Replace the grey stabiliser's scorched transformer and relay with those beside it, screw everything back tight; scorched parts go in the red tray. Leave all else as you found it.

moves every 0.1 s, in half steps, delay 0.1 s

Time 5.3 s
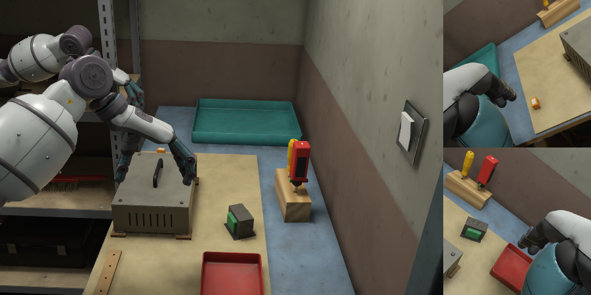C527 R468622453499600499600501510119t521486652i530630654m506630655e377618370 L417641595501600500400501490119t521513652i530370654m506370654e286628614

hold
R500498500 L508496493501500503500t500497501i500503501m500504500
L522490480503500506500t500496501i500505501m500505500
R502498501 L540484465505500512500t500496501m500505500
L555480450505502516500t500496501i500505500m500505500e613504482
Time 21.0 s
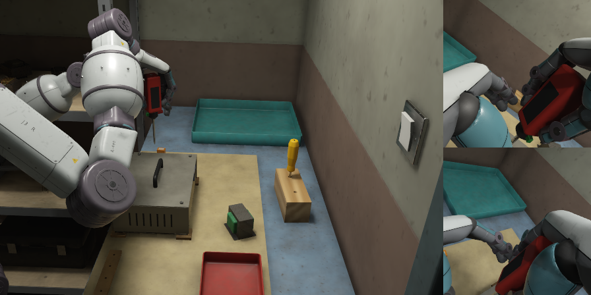C527 R454616547500600500584500555036t522529653i534585654m509585654e443624437 L450626552551539423417500444105t521505653i530379655m506379654e298659573

R498498512
hold
hold
hold
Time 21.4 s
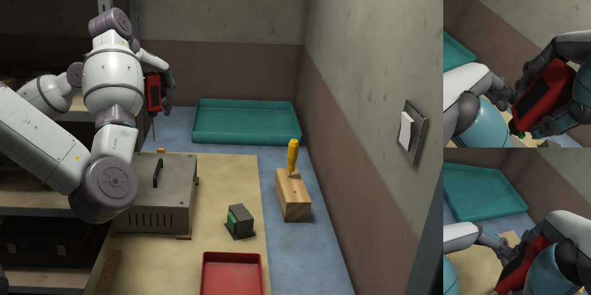C527 R453616550500600500584500555036t522529653i534585654m509585654e444624440 L450626552551539423417500444105t521505653i530379655m506379654e298659573

R505492503
R508488507
R510490510
R511494509
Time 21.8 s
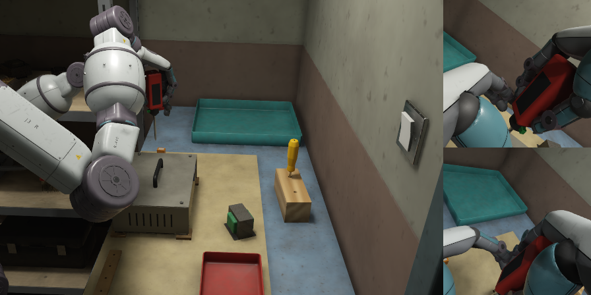C527 R455615551500600500584500555036t522529653i534585654m509585654e444624441 L450625552551539423417500444105t521505653i530379655m506379654e298659573

R514494508
R512494507
R509496505
R504498502 Li500504501
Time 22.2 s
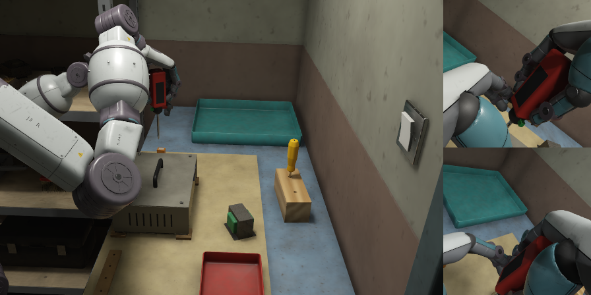C527 R457614552500600500584500555036t522528653i534584654m509584654e445623443 L450625552551539423417500444107t521505653i530376654m506379654e298659573

Li500505501
Li500502500
R496498498
R491498488 Li500499500
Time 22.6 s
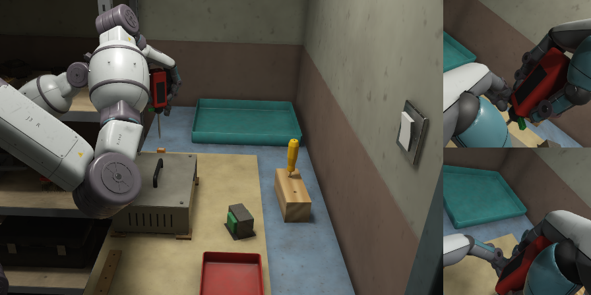C527 R457614553500600500584500555036t522528653i534584654m509585654e445623443 L450626552551539423417500444105t521505653i530380655m506379654e298659573

R485498473e498500474
R495498456e499496452
R511498442e498494437
R539506446500508500500e497496443
